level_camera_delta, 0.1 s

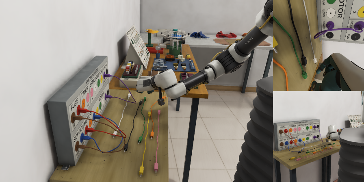R 46 484 1039, 10 64 76, -99 0 12, 12, tips 15 28 124, 15 66 125, 7 44 74, -10 40 66, -21 39 60. Base. Camera 532, 0 42 91, 100 0 0

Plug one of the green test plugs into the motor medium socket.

R500524507500501500501t500500500i500500500m500500500l500500500 B500500500
